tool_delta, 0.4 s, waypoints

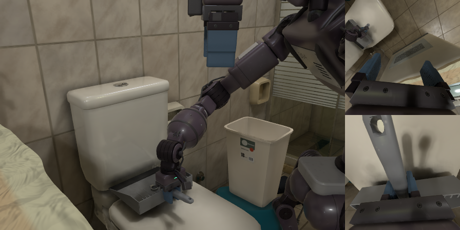R -17 594 825, 2 100 -3, -76 0 -65, 22. L 70 59 451, -2 100 0, -6 0 -100, 94. Camera 1105, -1 33 94, 100 2 0

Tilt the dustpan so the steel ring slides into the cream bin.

R501500471500499500478 L500500501500500500500
